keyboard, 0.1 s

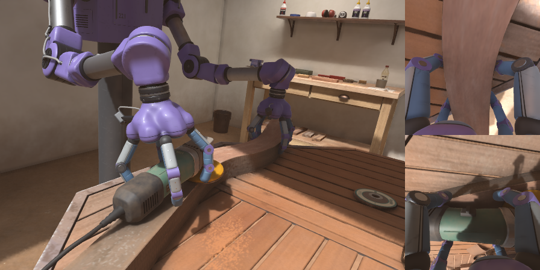R -41 298 586, 22 97 -2, 94 -21 25, 130, tips 0 -75 179, 75 0 179, 0 74 179, -74 0 178. L 292 358 1110, 0 100 0, -94 0 -35, 116, tips 0 63 178, 74 -2 179, 4 -73 179, -60 5 178. Camera 398, 3 30 95, 100 -9 0

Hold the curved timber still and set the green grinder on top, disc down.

L> x15
